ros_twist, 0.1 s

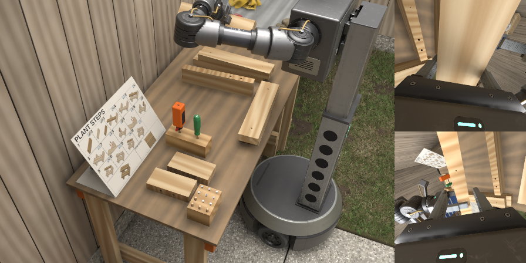R 522 -67 437, 0 70 -71, 0 -71 -70, 60. L 461 0 370, -1 -71 -71, 1 -71 71, 89. Base. Camera -242 1530 1338, 35 -62 -70, -87 -49 0

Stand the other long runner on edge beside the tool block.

right_twist: {linear: {x: -0.001, y: 0.108, z: -0.101}, angular: {x: 0.08, y: 0.04, z: 0.01}}
right_gripper: {position: 0.060}
left_twist: {linear: {x: 0.000, y: 0.001, z: -0.004}, angular: {x: 0.02, y: -0.07, z: 0.00}}
left_gripper: {position: 0.073}
cmd_vel: {linear: {x: 0.000, y: 0.000}, angular: {z: 0.00}}
